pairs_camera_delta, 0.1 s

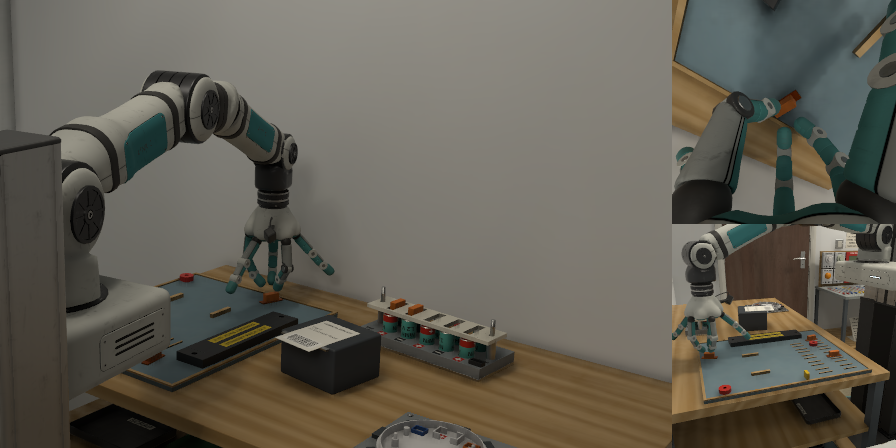R -124 109 1897, -4 97 26, -60 -23 77, 24, tips 0 -20 147, 112 -36 129, 12 16 147, -11 16 147, -111 -36 131. Base. Camera 644, 4 -97 -26

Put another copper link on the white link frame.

position x=+0 y=+13 z=+4 rotation rx=-0.4 ry=-0.4 rz=+0.1 thumb thumb_x=+0 thumb_y=+0 thumb_z=+0 index index_x=+0 index_y=+0 index_z=+0 middle middle_x=+0 middle_y=+0 middle_z=+0 ring ring_x=+0 ring_y=+0 ring_z=+0 little little_x=-3 little_y=-1 little_z=-3 | base forward=+0 left=+0 turn_left=+0.0
